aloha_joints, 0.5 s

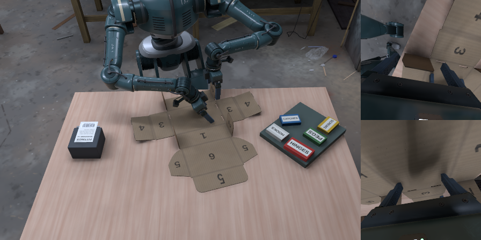R joints 64 20 -81 88 78 -62 -26, 452 55 798, 0 49 -87, -100 1 0, 100. L joints 65 40 -80 123 70 -95 -10, 345 120 829, 1 0 -100, 100 -1 1, 110. Torso joints 345. Base. Camera 1498 -275 1896, -68 13 -72, 25 96 -6
[1.126, 0.697, -1.389, 2.149, 1.225, -1.658, -0.174, 1.00, 1.118, 0.344, -1.419, 1.543, 1.363, -1.083, -0.448, 0.91, 0.345, 0.000, 0.000, 0.000]

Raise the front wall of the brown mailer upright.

[1.122, 0.696, -1.392, 2.133, 1.220, -1.649, -0.187, 1.00, 1.102, 0.329, -1.436, 1.513, 1.351, -1.073, -0.455, 0.91, 0.344, 0.000, 0.000, 0.000]
